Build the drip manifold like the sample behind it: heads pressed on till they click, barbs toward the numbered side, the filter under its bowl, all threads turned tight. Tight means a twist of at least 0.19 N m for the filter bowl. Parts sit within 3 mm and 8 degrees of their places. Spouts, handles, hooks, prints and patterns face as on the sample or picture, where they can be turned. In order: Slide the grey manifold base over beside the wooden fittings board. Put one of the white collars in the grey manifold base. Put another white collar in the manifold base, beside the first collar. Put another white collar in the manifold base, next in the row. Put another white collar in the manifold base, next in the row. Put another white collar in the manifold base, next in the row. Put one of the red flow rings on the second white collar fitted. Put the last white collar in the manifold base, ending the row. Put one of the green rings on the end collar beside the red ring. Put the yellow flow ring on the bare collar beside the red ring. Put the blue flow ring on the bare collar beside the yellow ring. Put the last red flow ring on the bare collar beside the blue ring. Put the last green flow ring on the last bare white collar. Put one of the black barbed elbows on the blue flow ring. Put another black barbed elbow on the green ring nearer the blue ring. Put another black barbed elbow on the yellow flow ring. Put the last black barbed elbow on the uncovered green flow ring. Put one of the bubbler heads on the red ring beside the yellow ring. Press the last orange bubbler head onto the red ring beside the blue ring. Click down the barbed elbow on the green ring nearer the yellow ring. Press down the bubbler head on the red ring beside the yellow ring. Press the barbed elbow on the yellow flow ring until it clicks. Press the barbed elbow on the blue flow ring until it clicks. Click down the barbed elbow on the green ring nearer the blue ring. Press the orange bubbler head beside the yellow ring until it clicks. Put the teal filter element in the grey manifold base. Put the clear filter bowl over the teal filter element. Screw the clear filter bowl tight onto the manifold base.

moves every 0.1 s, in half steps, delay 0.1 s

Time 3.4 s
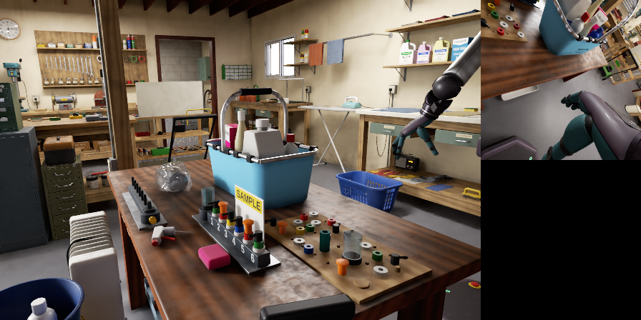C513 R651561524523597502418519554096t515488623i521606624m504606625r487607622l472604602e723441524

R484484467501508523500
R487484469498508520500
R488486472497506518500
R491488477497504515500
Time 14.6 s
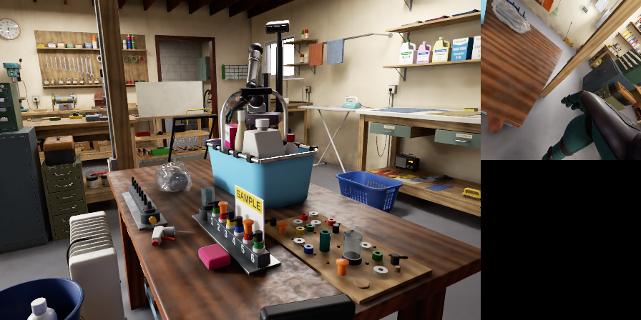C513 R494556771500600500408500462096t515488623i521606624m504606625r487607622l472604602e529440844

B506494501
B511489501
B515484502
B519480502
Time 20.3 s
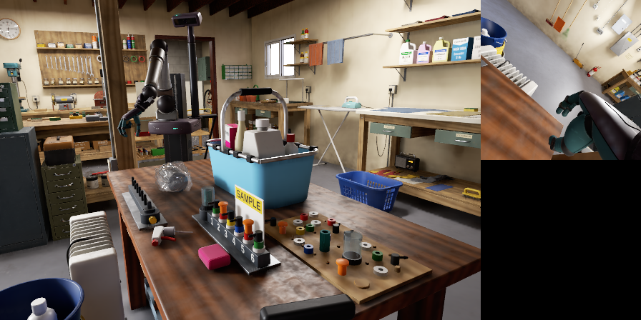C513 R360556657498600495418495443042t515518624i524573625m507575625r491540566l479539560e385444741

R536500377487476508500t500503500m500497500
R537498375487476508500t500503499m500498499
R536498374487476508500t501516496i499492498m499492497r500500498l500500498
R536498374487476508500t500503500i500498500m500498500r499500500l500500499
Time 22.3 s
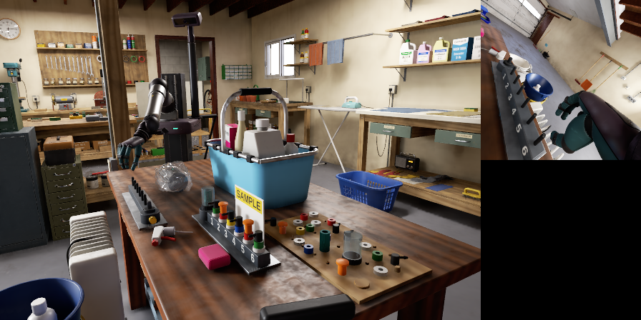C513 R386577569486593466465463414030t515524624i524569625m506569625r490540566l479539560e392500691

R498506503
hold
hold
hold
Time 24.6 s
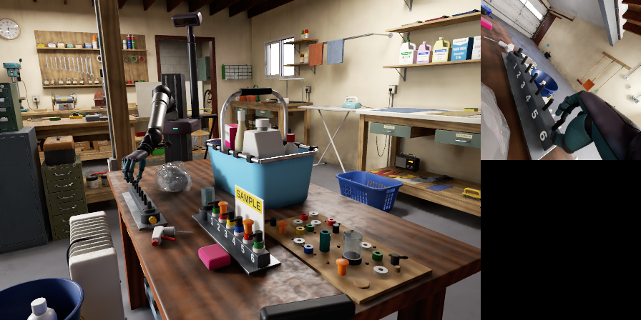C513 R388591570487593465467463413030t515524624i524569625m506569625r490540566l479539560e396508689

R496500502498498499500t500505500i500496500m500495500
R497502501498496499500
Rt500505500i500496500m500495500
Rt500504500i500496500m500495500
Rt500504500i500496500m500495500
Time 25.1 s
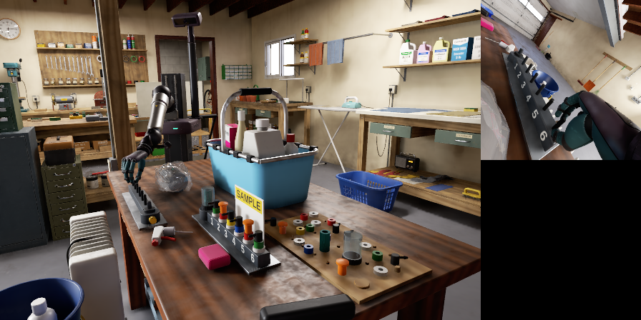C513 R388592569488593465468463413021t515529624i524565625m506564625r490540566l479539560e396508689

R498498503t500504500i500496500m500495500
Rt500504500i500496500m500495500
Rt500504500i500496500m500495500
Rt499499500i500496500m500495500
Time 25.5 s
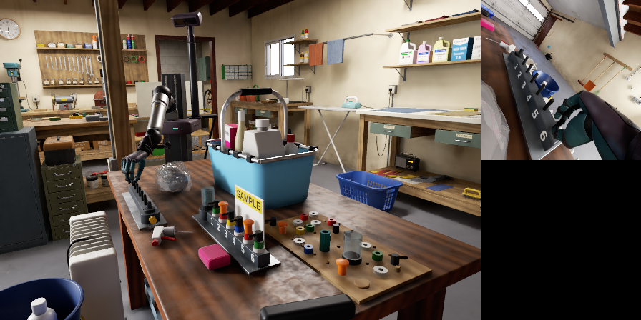C513 R388592569488593465468463413011t516533624i524560625m506558625r490540566l479539560e396508689

Ri500496500m500495500
Ri500496500m500499500
R497498505i500495500m500501499
R494498508i500495500
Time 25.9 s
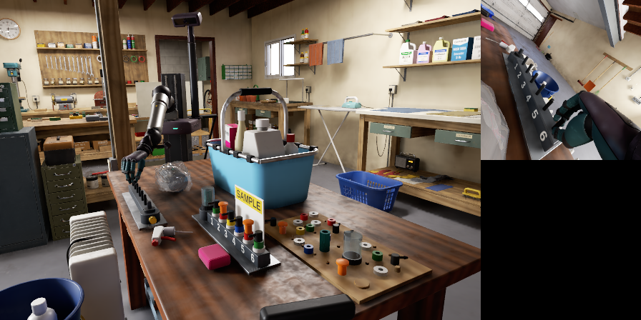C513 R388592569488593465468463413007t515532625i524555625m506553626r490540566l479539560e396508689

R491498513t501508498i499498499m500495498r500500499l500500499
R488498521t501513497i498497498m500492498r500500497l501500497
R481498531503500499500t501513496i498495497m499492497
R473498540t501511496i497489495r500500497l501501497
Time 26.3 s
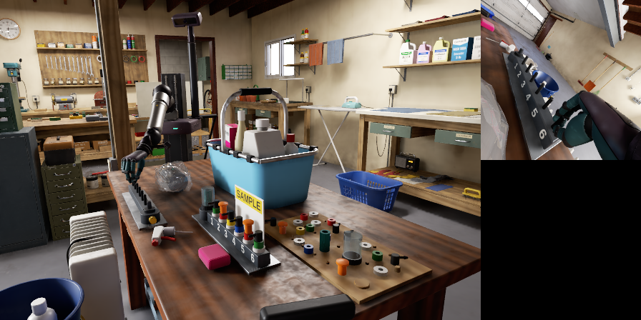C513 R388592570488593465468462413003t515536624i524555626m506552625r490540566l478539559e397507689

R461496549506500499500t501511496i497486495m499495497r500500497
R452496559506502499500t501511496i495482494m500494497r500500497l500500498
R443496568508502498500t501511495i493478493m500493496r500500497l500500498
R440496573511504498500r500500497l500500498e509458516
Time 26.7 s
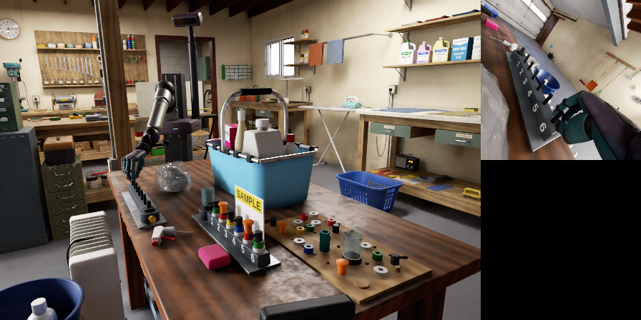C513 R386592576489594467470465411000t517548620i529567628m506547623r490540561l479540555e400501691

R439496574512504496500i493476492l500501498e497456515
R436496575513504495500r500501498l500501498e490456515
R438498576515504496500l500501498e495462514
R438500576515504496500r499501498e511470512
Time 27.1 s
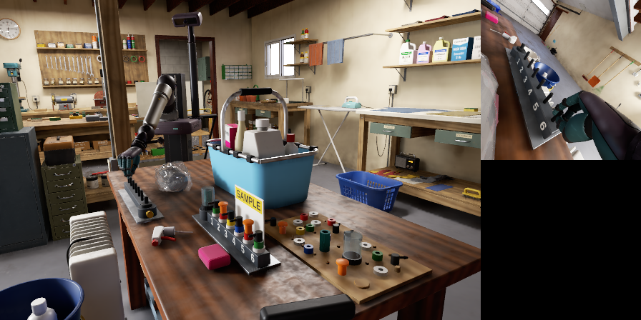C513 R379592586491596473469472409000t519552618i530568628m506544621r491541558l479541552e401494694

R439500577515504496500r499501499l500501499e519478515
R439500577515504496500r499501499e513478514
R439500577515504496500r500502499e501476513
R438500579512504496500e493474510
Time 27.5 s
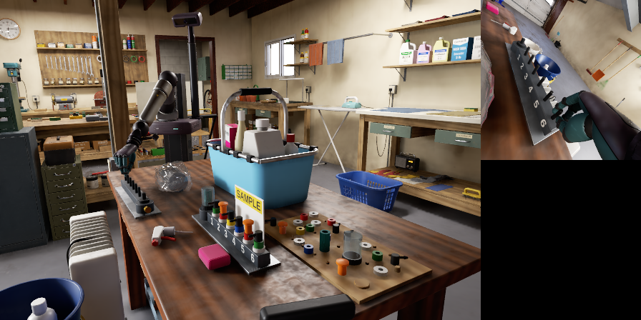C513 R372591597494598481468481407000t519552618i532571628m506544621r490542556l478542551e404489697

R437502581511504498500e495476511
R442502577508504498500t498500500i489474493m500499500r500501499l500500499e503484509
R447502573508504498500t497493503i490477495m500502502r500501498l500501498e509490508
R451504564t497485505i491481496m500506503e511496505
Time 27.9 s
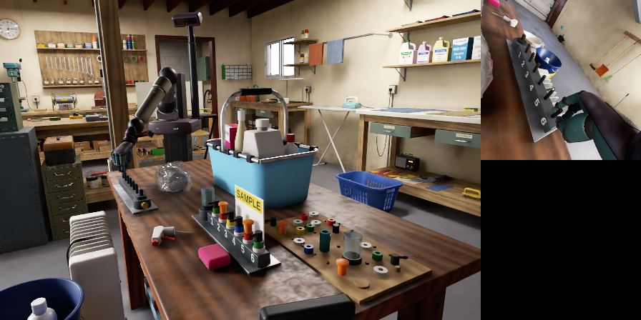C513 R366591607497599487468487406000t519552618i533572628m506544621r490543556l478542551e404484699

R458504554i491479496r500499501l501499501
R464504541r500498503l501498503
R470504533r500498504l501498504
Rt500507498i489472495m500497499r500499504l501499503
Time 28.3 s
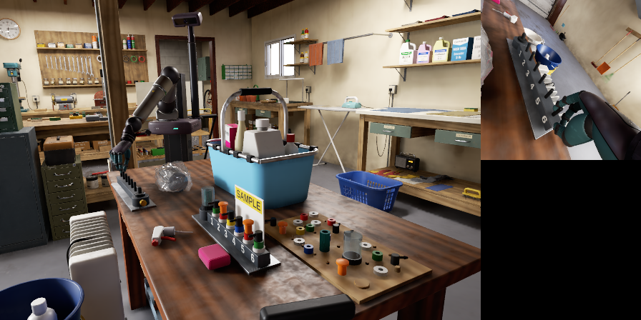C513 R362591613498599489468489406010t516539623i533577628m506550624r490543556l478541551e406484700

Rt501516494i488467493m499492496r500500502
R478504519t502518493i488466492m499492496r500501499l500501499
Rt500510496i490468493m500494497r500501497l500501498
Rt498495502i491474495m501501501
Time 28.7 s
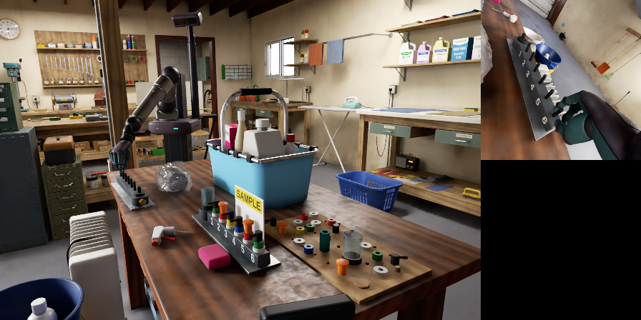C513 R361591614498599489468489406000t517547620i531575628m505547623r490542559l479540554e406483701

Rt497484506i493480496m501507503r499501498l500501498
Rt497486505i492481496r499500499l500500499
Rr500499501l500499501
Rr500499503l501499503
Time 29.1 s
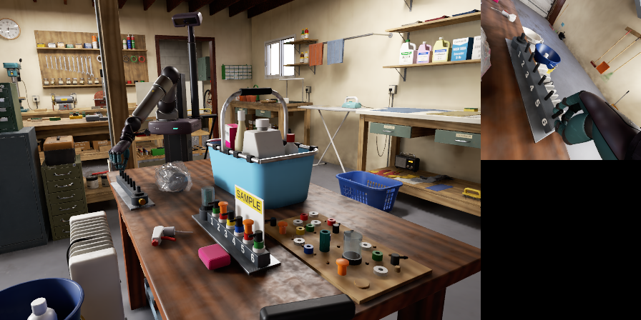C513 R360591615498599489467489406002t517543622i530572629m506547623r490543556l478542551e406484701

Rt500504499i493479495m500498500r500499503l501499503
Rt501513495i493475493m499494497
Rt502518492i492473492m499491495r500500499l500500499
Rt501513495i493476493m499493497r500501497l500501498
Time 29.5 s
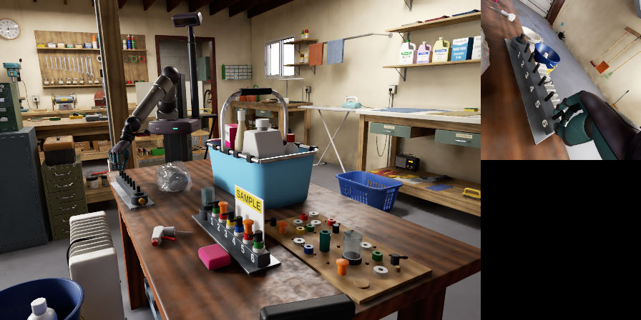C513 R360591615498599489467489406002t516542622i529568628m506549624r490542559l479540554e406484700

Rt499499501i494482495m500499500
Rt498491504i496488497m501503502l500500499
R493500507t499497501i499499500m500502501r500500501
R499498502t500502498i501505501m500500499l500500501
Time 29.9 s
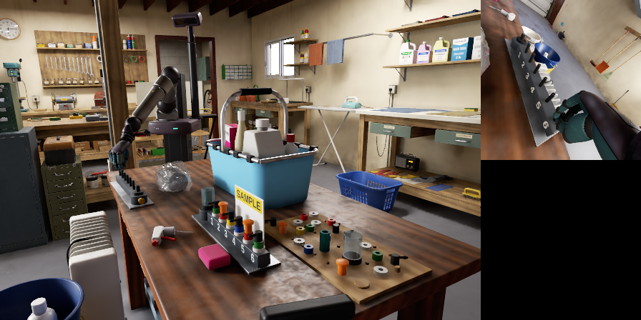C513 R360591615498599490467489406000t518548620i526561627m505545622r490542557l478541552e406484700

R503496495t500500498i501507500m500503499
R507496493t500497500i500508500m500505500
R507496493t498481504i499514499m500523503r500500502l501499502
Rt497472506i497517498m501535504r500500503l501499504
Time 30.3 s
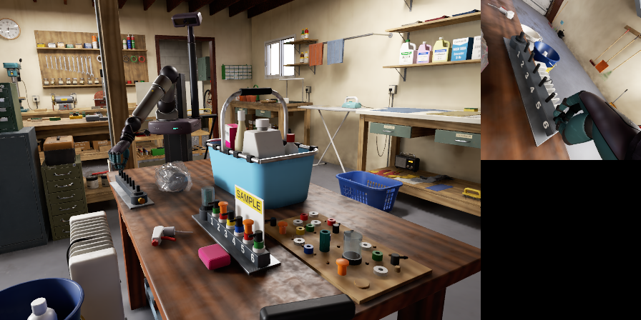C513 R360591615497599490466490407000t519549618i527566627m505545620r490542558l478541553e405483701

R507490497501498498500t497475504i497509498m501537501r500498505l500500503e491492503
R504480498504498498500t498485502i498501499m501528499r500498504l500500503e481482506
R498464499506500499500t499493501i499497500m501504501r500498503e495480511
R496450499507500497500t500496500i500497500m500492502r500500502l500500502
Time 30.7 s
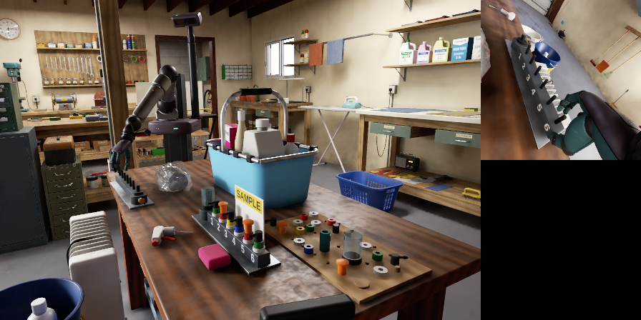C513 R361590614497600491466491406048t515521624i524580625m506587623r490541563l478540556e403481701

R497444501507500497500t500498500m500489502r500500502
R498446503
R498456506l501499501
R497468505m500499500
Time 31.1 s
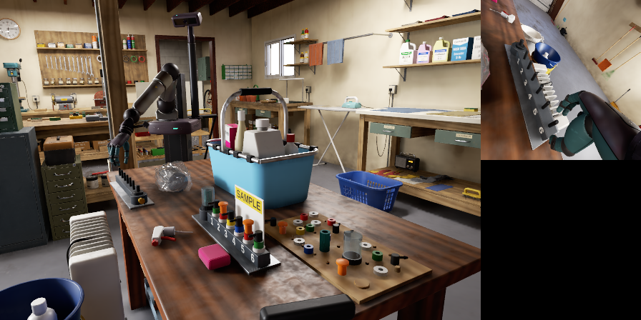C513 R361581614499600495467495406046t515517624i524577625m506578625r490540565l478540558e407479703

R498480503
hold
hold
hold
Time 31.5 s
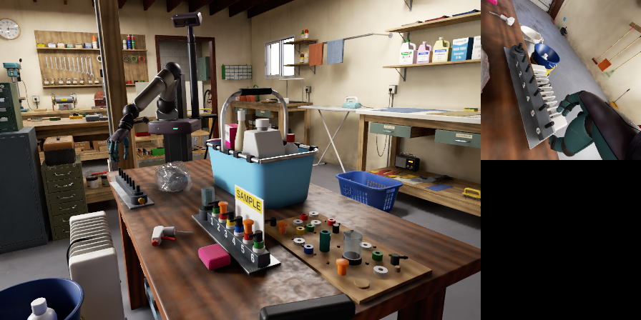C513 R361577614499600495466495406046t515517624i524577625m506578625r490540566l479539559e409478705

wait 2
R499496494497500501500
R501494481490502500500
R502488462482504502500
R499482446473510503500
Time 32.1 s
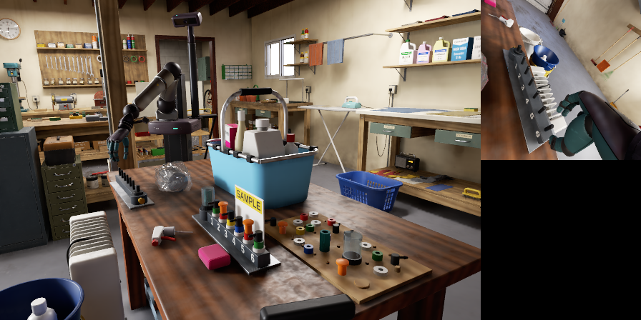C513 R361577612498600492466492406046t515517624i524577625m506578625r490540566l479539559e408478705

R494476438468516504500
R486474439469526506500e456498489
R476476450472536505500e450496488
R469482467483544503500e449498489
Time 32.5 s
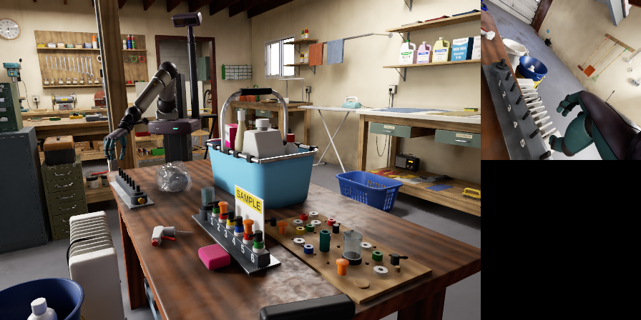C513 R360573601494597476457475413046t515517624i524577625m506578625r490540566l479539559e403477703

R468494490496548499500
R475508515509550494500
R489520534521548488500e451498493
R504524547527542482500e456498494
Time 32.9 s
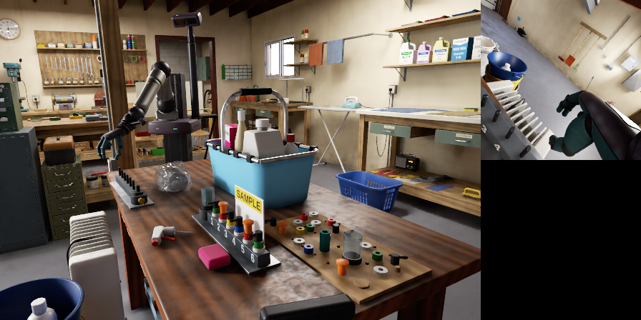C513 R355572599487596476434473429046t515517624i524577625m506578625r490540566l479539559e394477702

R518526551532532478500e459498496
R526522547530524477500e465498498
R525514537525516481500
R519508525516508487500
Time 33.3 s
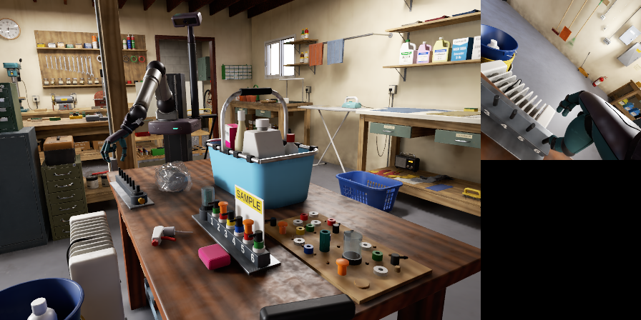C513 R358577607496600494420493441046t515517624i524577625m506578625r490540566l479539559e388476701

hold
hold
hold
hold
R498506503
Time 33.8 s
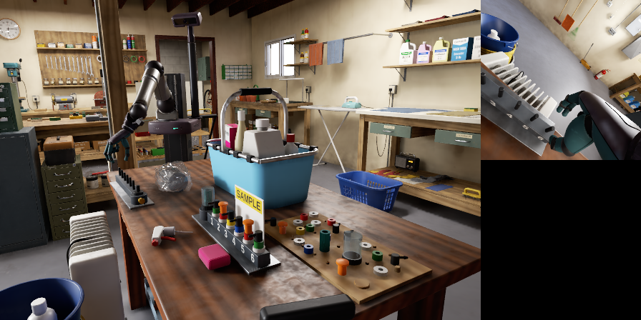C513 R360578609500600500418500442046t515517624i524577625m506578625r490540566l479539559e385476701

R498518503
R499532504
R501544506
R501554506
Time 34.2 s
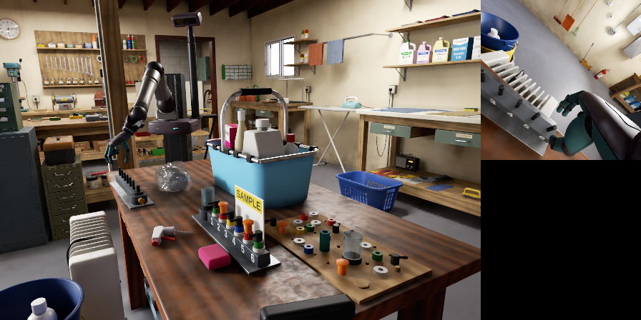C513 R360581610500600500418500442046t515517624i524577625m506578625r490540566l479539559e386477700

R501558506
R499558504
R501556503
R501552503
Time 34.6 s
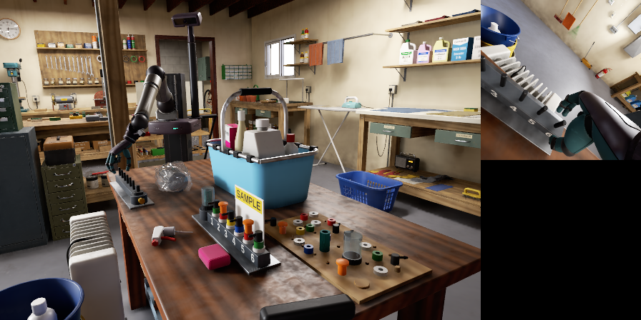C513 R361591610500600500418500442046t515517624i524577625m506578625r490540566l479539559e388482697

R499546502
R498534503
R498526503
hold
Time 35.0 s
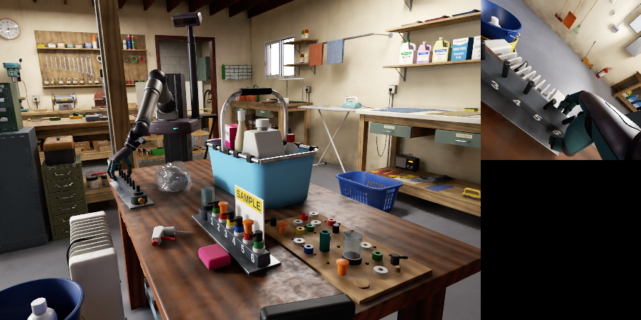C513 R361599610500600500418500442046t515517624i524577625m506578625r490540566l479539559e389488695

hold
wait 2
R497500501t500505500i500495500m500495500
R496502499500496500500
Ri499500500m500495500
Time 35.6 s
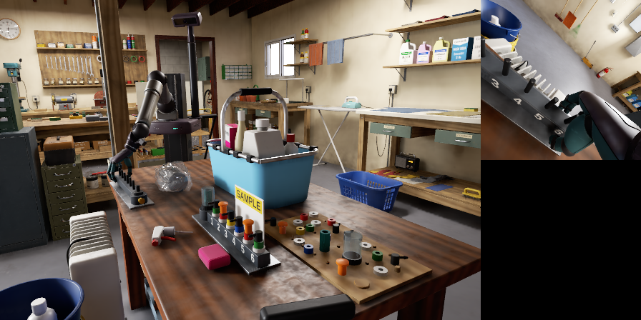C513 R361600610500600500418500442044t515518624i524577625m506576625r490540566l479539559e389489694

Rt500504500i500502500m500500499
Ri500502500m500501500
Rt500504500
R499498502500502500500t500504500
R498498503500504500500t500504500
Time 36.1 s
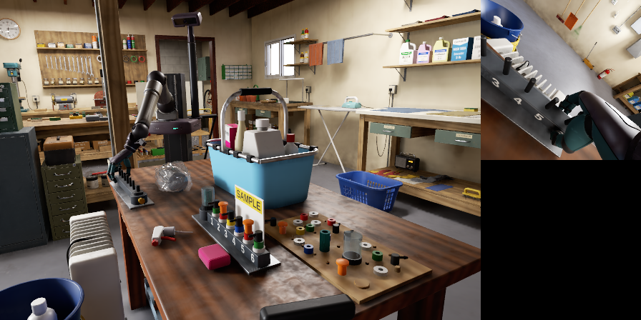C513 R360601610500600500419500441037t515524624i524577625m506574625r490540566l479539559e389489694

R496498509t500507499i500496500m500496499
R493498514500504500500t502526491i499486498m499486496r500501498l500500498
R487498523t505542479i498477494m499477491r500500497
R482498534t505545475i497474492m499475489r500500497l501500497
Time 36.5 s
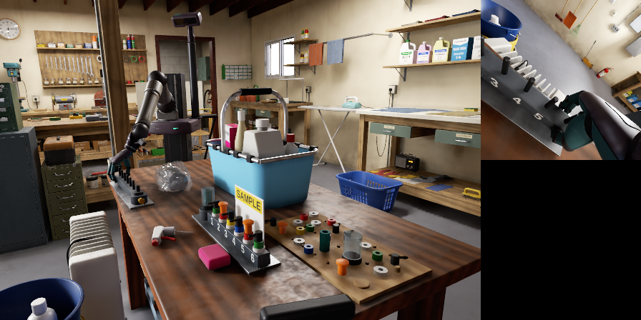C513 R360601610500600500418500442031t516528624i524575625m506574625r490540565l479539559e390489694

R473498550t505545474i496473491m499473488r500500497
R466498564502504501500m498473489r500500497l501501498
R457498577r500500497l500500498
R449498584503508502500t501544474r500500497l500500498
